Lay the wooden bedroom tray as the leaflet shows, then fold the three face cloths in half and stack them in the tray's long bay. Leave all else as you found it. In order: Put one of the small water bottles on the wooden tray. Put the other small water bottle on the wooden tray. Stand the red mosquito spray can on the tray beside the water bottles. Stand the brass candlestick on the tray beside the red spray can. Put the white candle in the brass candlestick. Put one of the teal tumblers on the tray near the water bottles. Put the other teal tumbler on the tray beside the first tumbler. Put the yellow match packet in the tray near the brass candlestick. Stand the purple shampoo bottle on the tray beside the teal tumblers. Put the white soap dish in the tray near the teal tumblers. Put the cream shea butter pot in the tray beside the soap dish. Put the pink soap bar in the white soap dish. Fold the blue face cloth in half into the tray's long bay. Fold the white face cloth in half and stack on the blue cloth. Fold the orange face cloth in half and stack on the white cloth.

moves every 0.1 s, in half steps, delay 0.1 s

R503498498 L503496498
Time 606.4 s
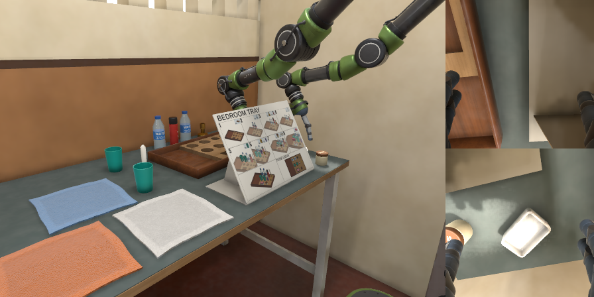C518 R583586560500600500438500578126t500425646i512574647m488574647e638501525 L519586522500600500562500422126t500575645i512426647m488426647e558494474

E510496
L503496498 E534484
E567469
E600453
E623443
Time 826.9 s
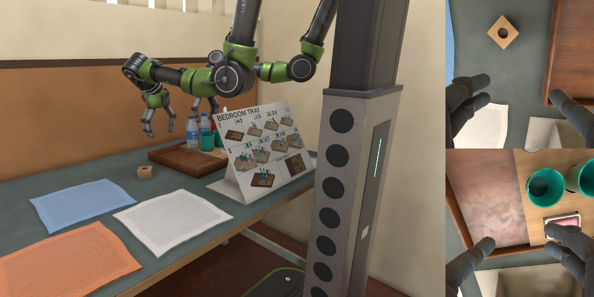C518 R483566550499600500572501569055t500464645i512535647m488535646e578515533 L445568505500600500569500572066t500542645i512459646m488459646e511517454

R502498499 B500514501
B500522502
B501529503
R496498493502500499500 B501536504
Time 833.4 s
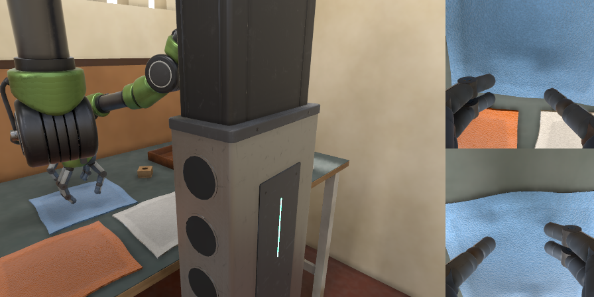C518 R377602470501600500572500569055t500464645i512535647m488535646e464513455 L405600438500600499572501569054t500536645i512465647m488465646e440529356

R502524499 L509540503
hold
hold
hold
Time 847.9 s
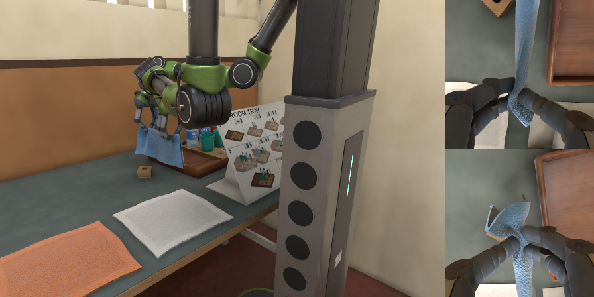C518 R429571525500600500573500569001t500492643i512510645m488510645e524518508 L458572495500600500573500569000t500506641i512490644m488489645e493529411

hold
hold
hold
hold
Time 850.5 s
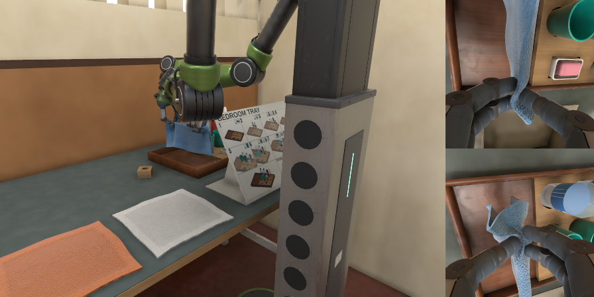C518 R452574560521595524562468571001t500493642i512511645m488511645e526517516 L484574532522595524562467571000t500507642i512490644m488490644e489528424

R547528550514500488500 L548528547513500491500
R538524537 L537524535511500492500
R523514523507500495500 L525514522i500512495
hold
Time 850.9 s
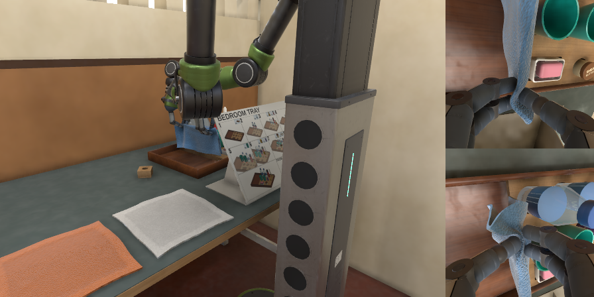C518 R458578567526592529560461570001t500493642i512511645m488511645e528518517 L490577539526592529561461569000t500507642i512490644m488490644e489527427

hold
hold
Rm500485493
hold
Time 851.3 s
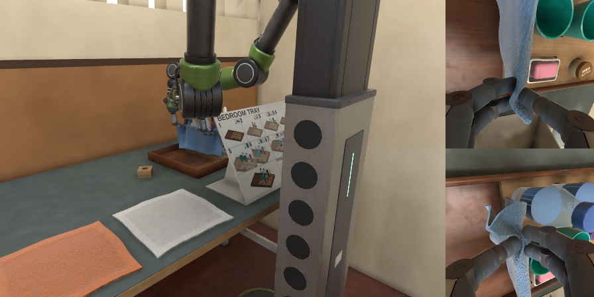C518 R459578568526592530560460569001t500493642i512511645m488511645e528518517 L491578540527591531560460569000t500507642i512490644m488490644e489527428

hold
hold
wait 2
R500504497 L500504497
R499508496502500499500 L498510497
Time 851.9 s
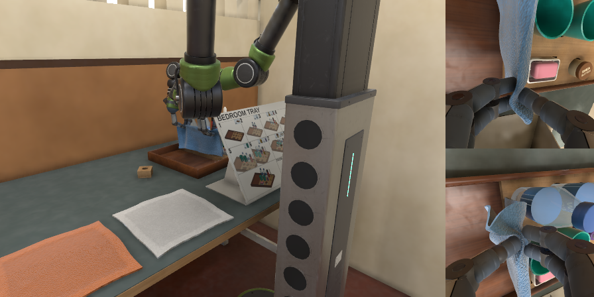C518 R459578568526592530560460569001t500493642i512511645m488511645e528518517 L491578540527591531560460569000t500507642i512490644m488490644e489527428

R498516494 L497518495
R497522492 L495524493
R496526491 L494526492
R495526489 L495526489
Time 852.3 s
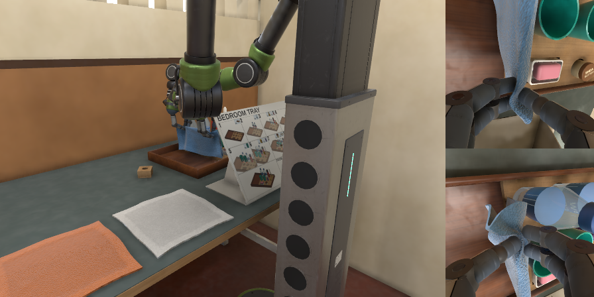C518 R458581567527591531560459569001t500493642i512511645m488511645e528517517 L490581539527591531560460569000t500507642i512490644m488490644e489527428

R493526486 L493526486500498500500
R490524485 L490526485
R489524484 L489524484
R489522484 L489524484
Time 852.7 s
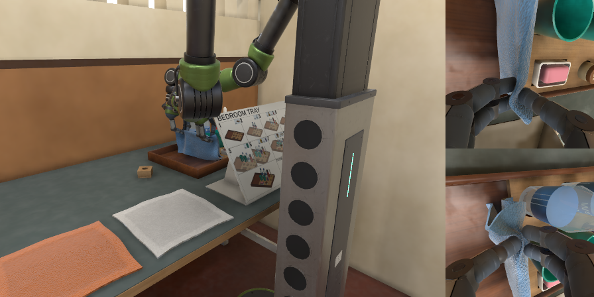C518 R457585565527591531560459569001t500493642i512511645m488511645e526517517 L489585538526591531560460569000t500507642i512490644m488490644e489527427

R487522482 L487522482
R487522482 L487522482
R487520482 L486520480
R487520482 L486520480
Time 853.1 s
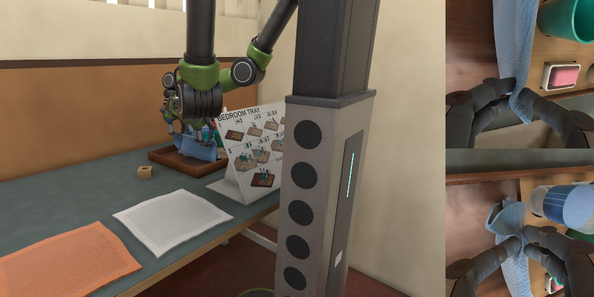C518 R455589563527591531560459569001t500493642i512511645m488511645e525516516 L487589535526591531559459569000t500507642i512490644m488490644e489527425

R485518481 L486520480
R485518481 L486518480
R487516482 L489516484
R491512487 L490512485
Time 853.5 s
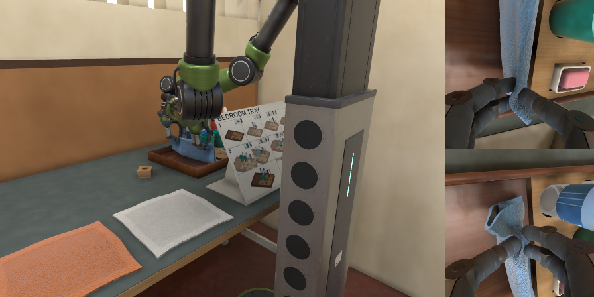C518 R452592560527591531560459569001t500493642i512511645m488511645e523515516 L484592533527591531560459569000t500507642i512490644m488490644e489528424

R496506491
hold
hold
hold
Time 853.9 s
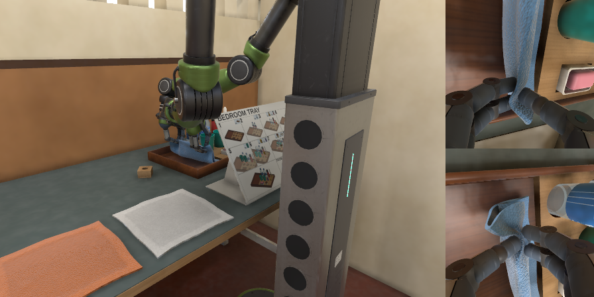C518 R451593559527591531560459569001t500493642i512511645m488511645e522515516 L483593531526591531560459569000t500507642i512490644m488490644e489528424

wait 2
R497502495498500501500 L497502495500502500500
R493506490 L493504490
R489510484497500502500 L490510485497502502500
R485512479495500503500 L486514480495502503500
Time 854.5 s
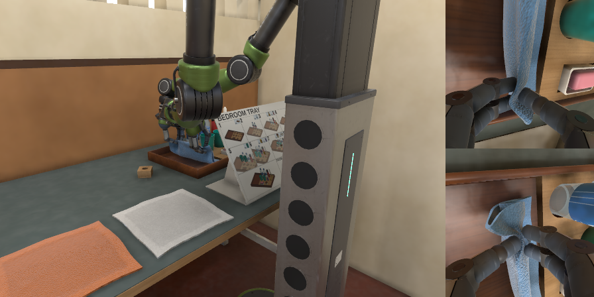C518 R450594558526592530560460569001t500493642i512511645m488511645e521515516 L482594530527592530560460569000t500507642i512490644m488490644e488528424

R482514478493500505500 L482516478495500506500
R482516478492500506500 L481518477493500507500
R482518478490500507500 L482518478493500507500
R484520477491500508500 L482518478491500508500
